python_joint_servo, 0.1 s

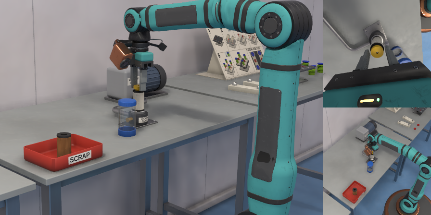R joints -7 -6 104 0 81 -79, 591 66 136, 0 0 -100, -100 7 0, 44. Camera -866 1120 530, 76 -60 -25, -62 -79 2
arm.servo_j([-0.123, -0.107, 1.823, 0.001, 1.419, -1.380])
arm.gripper.move(0.044)

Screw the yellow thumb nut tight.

arm.servo_j([-0.123, -0.105, 1.822, -0.001, 1.423, -1.960])
